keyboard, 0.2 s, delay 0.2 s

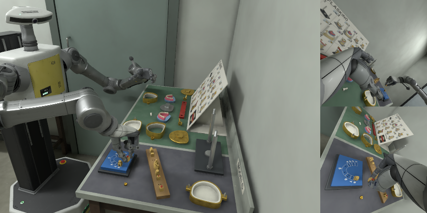R -92 503 606, 14 98 -13, 65 0 76, 1, tips 16 37 134, 17 61 135, 7 47 69, -11 46 61. L -87 393 1119, -24 2 -97, -96 17 24, 104, tips 9 10 133, 25 -112 135, 7 -113 135, -11 -113 131. Camera 587, 2 45 89, 100 -4 0

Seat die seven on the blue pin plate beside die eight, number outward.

R> a11 f14 w5 q3 x1
